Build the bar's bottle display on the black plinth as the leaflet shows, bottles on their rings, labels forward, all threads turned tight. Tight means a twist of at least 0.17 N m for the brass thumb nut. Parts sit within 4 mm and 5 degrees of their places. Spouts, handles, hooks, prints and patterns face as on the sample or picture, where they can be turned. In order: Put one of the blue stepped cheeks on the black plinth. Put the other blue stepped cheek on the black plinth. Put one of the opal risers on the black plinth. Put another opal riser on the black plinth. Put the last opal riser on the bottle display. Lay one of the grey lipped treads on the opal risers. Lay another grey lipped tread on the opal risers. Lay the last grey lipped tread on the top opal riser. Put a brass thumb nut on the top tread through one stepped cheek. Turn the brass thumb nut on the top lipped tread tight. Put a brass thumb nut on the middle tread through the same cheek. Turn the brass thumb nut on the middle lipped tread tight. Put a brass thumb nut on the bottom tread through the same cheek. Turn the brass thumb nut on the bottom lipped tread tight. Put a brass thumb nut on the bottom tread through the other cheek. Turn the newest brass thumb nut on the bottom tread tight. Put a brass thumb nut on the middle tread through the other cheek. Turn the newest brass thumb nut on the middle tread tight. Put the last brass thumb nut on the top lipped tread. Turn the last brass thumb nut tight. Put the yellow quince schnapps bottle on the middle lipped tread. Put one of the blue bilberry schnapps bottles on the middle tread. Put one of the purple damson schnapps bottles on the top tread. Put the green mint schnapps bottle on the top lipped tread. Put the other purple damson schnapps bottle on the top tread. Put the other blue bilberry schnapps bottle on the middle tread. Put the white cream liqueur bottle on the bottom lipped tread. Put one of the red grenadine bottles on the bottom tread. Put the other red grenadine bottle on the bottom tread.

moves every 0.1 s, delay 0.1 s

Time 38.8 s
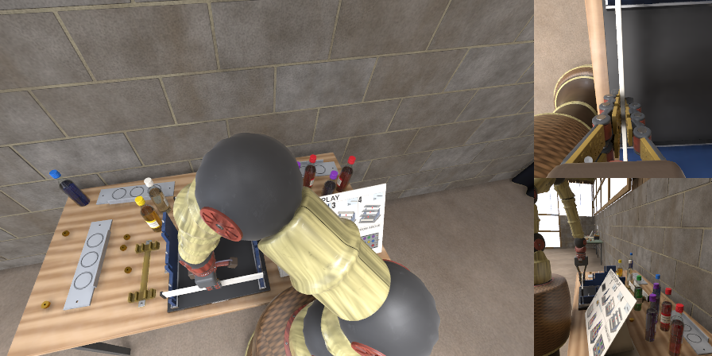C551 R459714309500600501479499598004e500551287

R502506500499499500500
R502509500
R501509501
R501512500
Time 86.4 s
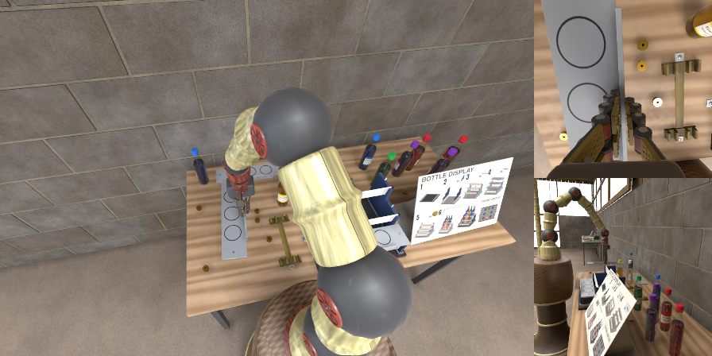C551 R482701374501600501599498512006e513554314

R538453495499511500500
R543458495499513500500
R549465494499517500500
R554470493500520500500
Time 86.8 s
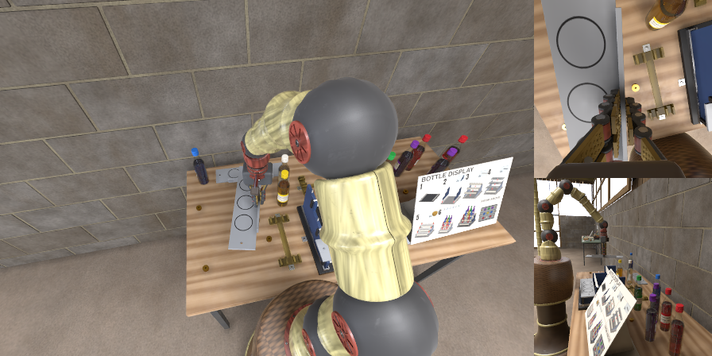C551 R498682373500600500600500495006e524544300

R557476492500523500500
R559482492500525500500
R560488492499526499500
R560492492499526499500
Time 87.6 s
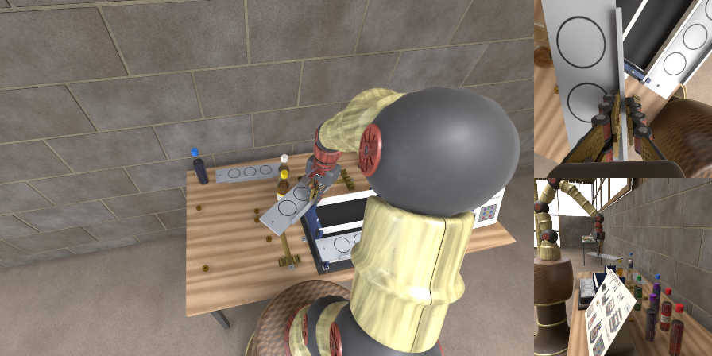C551 R546673367499600499570500429006e539538286

R561505492500524499500
R560508492500523499500
R559514492500521499500
R557519492500518498500
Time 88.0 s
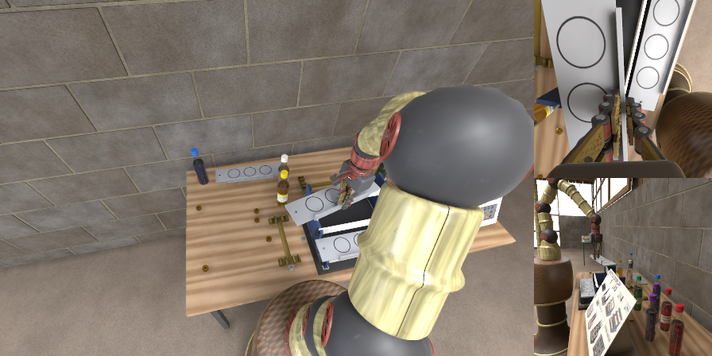C551 R572677365499600499541499409006e545539289

R550526493500514498500
R540531494501511499500
R527533495501507499500
R516530496
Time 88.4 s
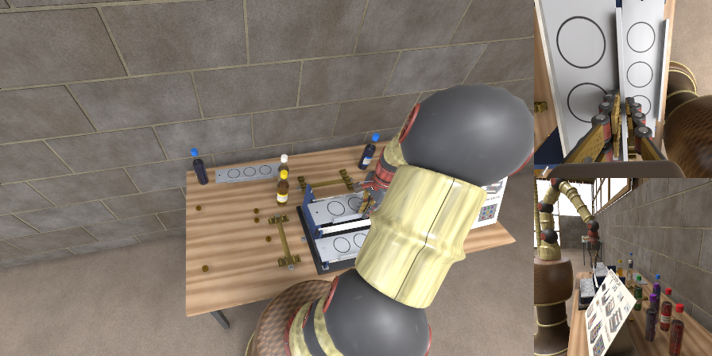C551 R591689362499600498523499403006e554544298

R507522498501501499500
R502513499
R500505498
hold
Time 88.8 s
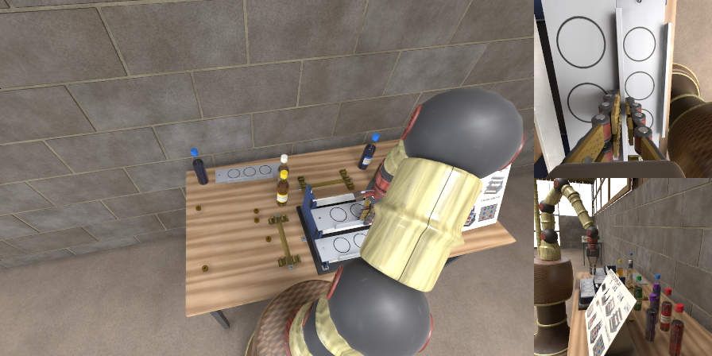C551 R593698362500600498521498402006e559548304

hold
hold
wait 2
R499497498
hold
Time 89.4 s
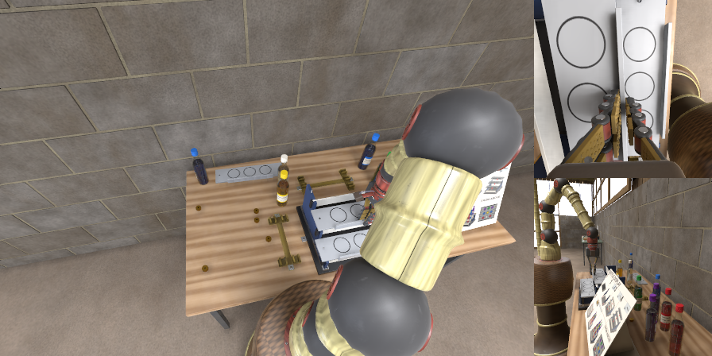C551 R593699362500600499521498402006e559549304

hold
R499497499
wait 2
R498499503502500500500
R497502506
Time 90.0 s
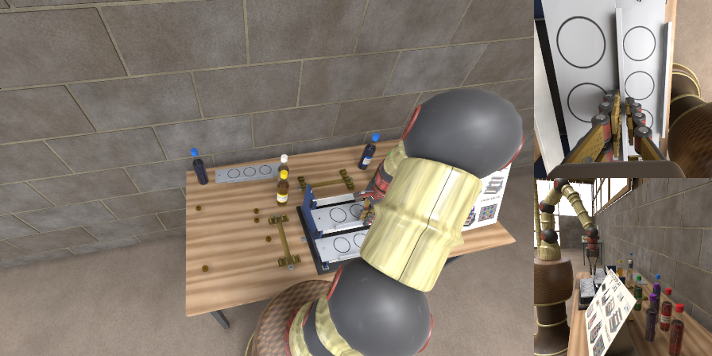C551 R593698362500600499521498402006e559549304

R498504505
R499505502
R500507500
R500509499502500500500
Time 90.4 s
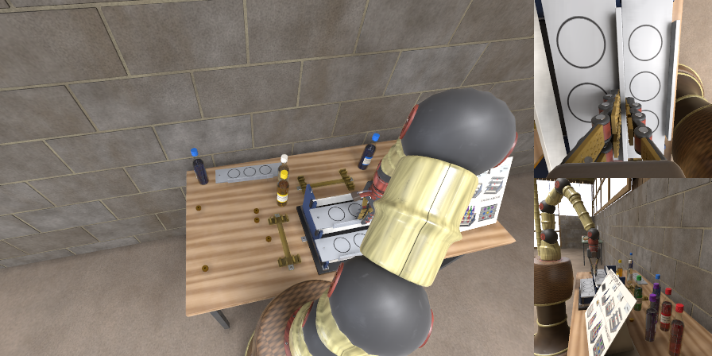C551 R593701364500600499521499402006e560550306

R499508498
R499505498
hold
hold
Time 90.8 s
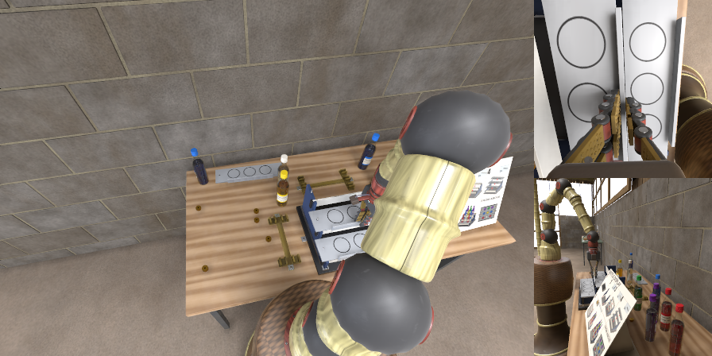C551 R593705364500600501521501402006e561552308

R500501499499500500516
hold
hold
hold
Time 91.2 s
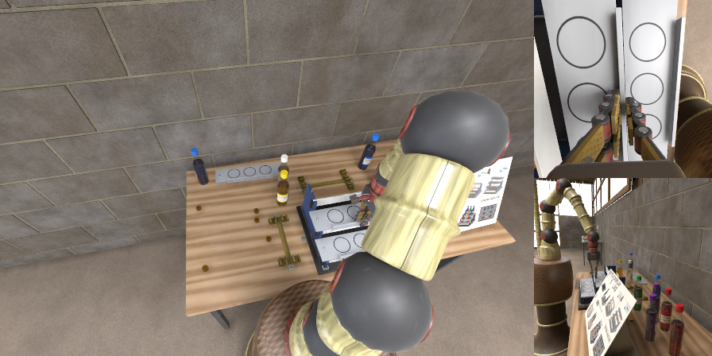C551 R593705364501600500521500402006e561552309

hold
hold
hold
hold
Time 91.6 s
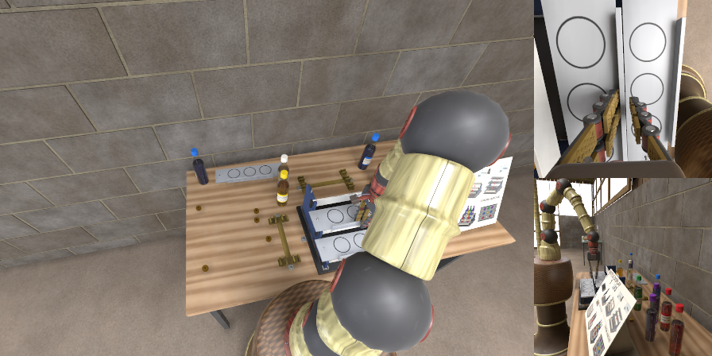C551 R593705364500600500521500402022e561552309

R499496499
R499490498
R497480498
R492470496
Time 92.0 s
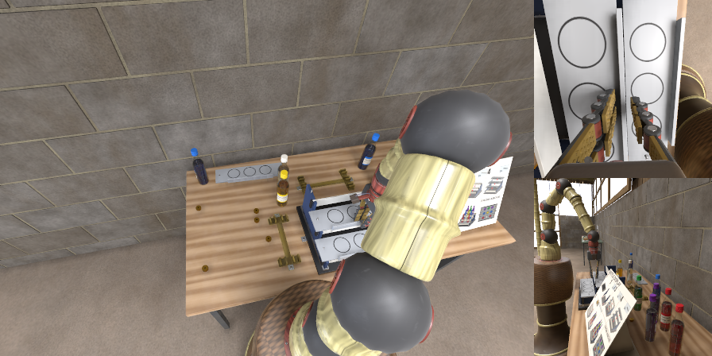C551 R593704364500600500521500402022e561551308

R480469494500500500506
R465477491
R451488491500501500500
R441497492
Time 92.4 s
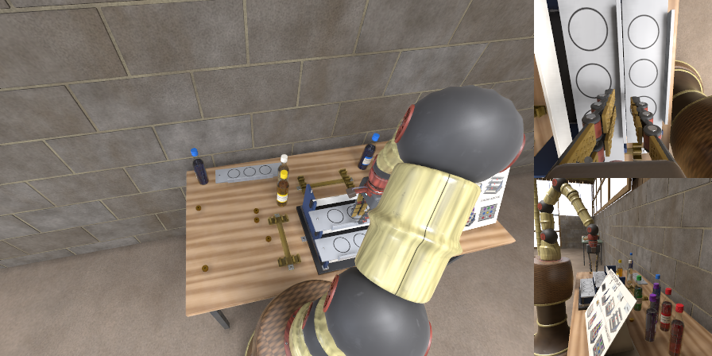C551 R584693362501600500521500402022e553545300

R436503496
R435508500
R436511506500501502500
R437514511
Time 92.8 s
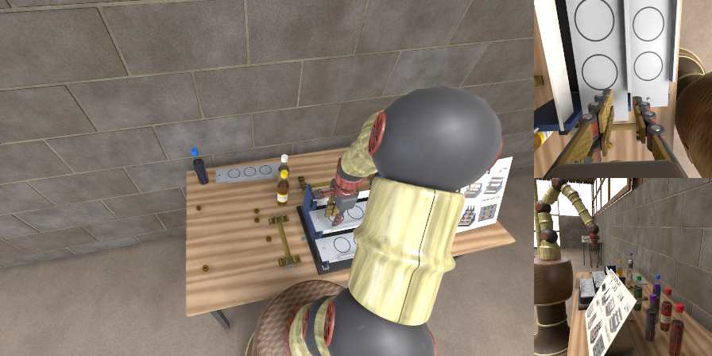C551 R559694361502600500520500402028e544543296

R438515518
R441517524500501502500
R445517532500501502500
R448518537500501502500
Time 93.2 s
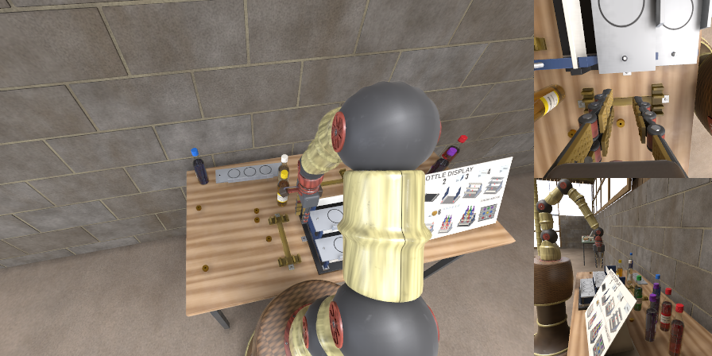C551 R533700368502600500519499402028e535547305

R452519542
R457519545
R461519548
R464519552501501501500
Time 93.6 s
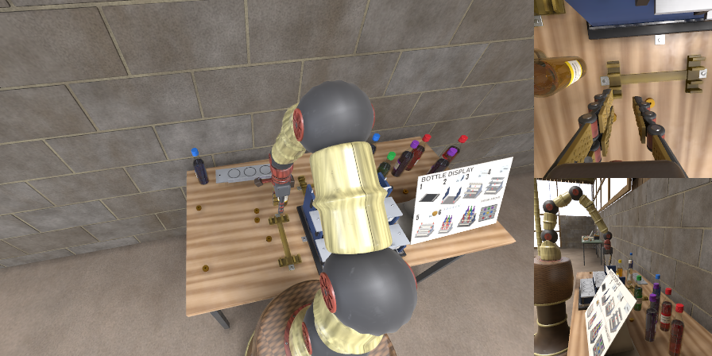C551 R513708385501600499518498402028e526556322

R467519554
R469519555501501501500
R471520556
R473520557501501501500
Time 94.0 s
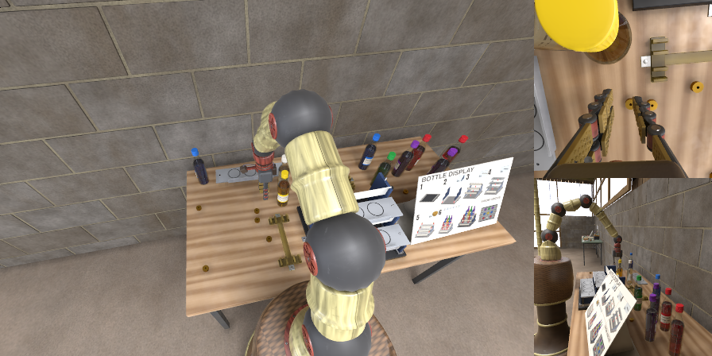C551 R499717406501600498517498401028e518570338

R475519558
R477518557
R480517551
R484514542
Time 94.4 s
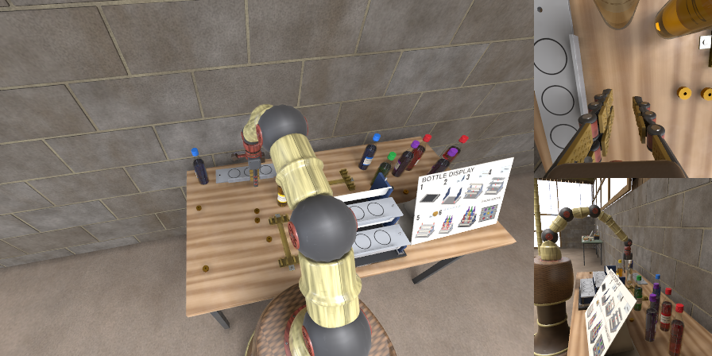C551 R487725430501600498516497401028e511589353

R488510531
R493506520
R497503510
R499500503
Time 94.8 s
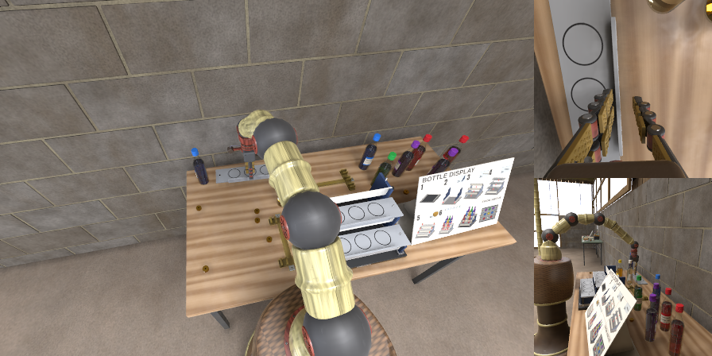C551 R482731444501600498516498401028e508602360

hold
hold
hold
R501504500
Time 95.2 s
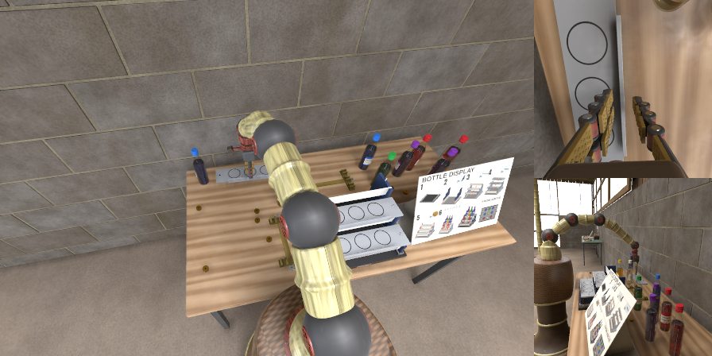C551 R481731445500600499516499401028e508603361

R502510501500501501500
R502515500
R501515500500500500500
R500513499
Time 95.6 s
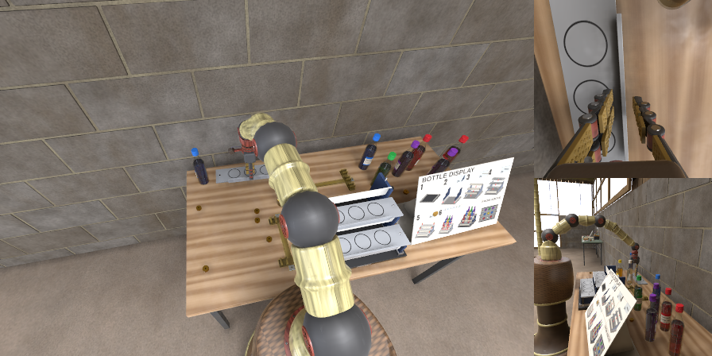C551 R482735446500600498515499401028e508606362

R500509499
R500504498
hold
hold
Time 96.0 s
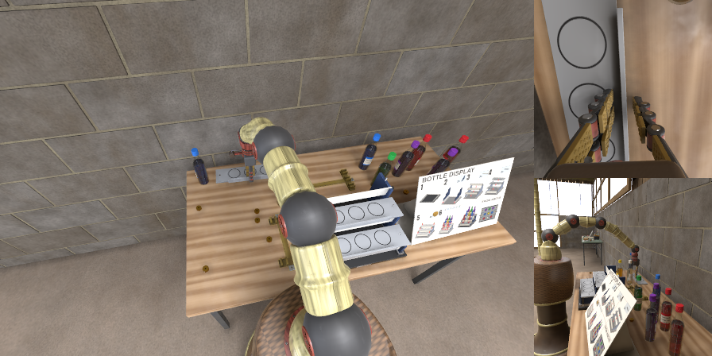C551 R482740446500600499515499401028e508610363

R501500499500500500472
hold
hold
hold
hold
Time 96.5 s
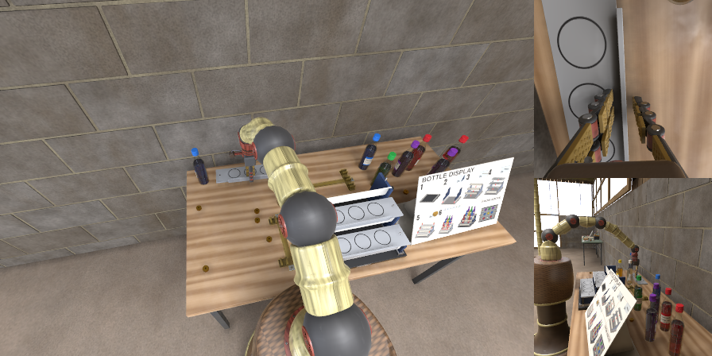C551 R482740446500600499516499401027e508610363

hold
R500499498
hold
hold
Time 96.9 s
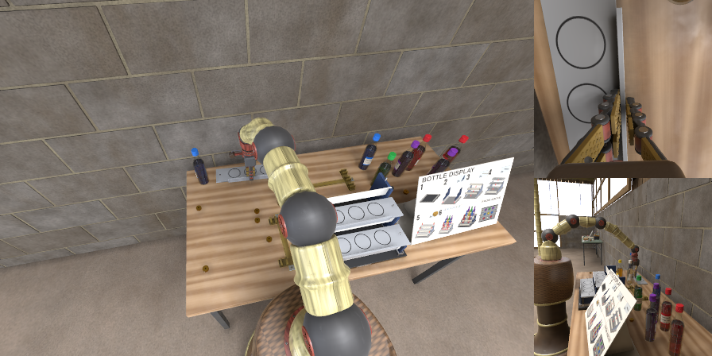C551 R482740446500600499515499401007e508610363

hold
hold
hold
hold
